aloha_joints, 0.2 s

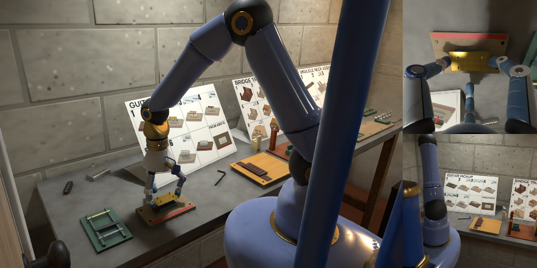R joints -42 24 -9 116 8 43 -37, 382 226 44, -6 0 -100, 43 90 -3, 70, tips 0 -46 146, 39 23 147, -33 19 145. Torso joints 527. Base. Camera -268 526 529, 77 -52 -38, -55 -83 2
[-0.729, 0.423, -0.160, 2.030, 0.138, 0.746, -0.645, 0.49, 0.000, -0.046, 0.146, 0.039, 0.023, 0.147, -0.033, 0.019, 0.145, 0.527, 0.000, 0.000, 0.000]

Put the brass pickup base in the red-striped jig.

[-0.717, 0.427, -0.154, 2.037, 0.149, 0.736, -0.661, 0.39, 0.000, -0.040, 0.146, 0.034, 0.016, 0.146, -0.032, 0.019, 0.145, 0.527, 0.000, 0.000, 0.000]
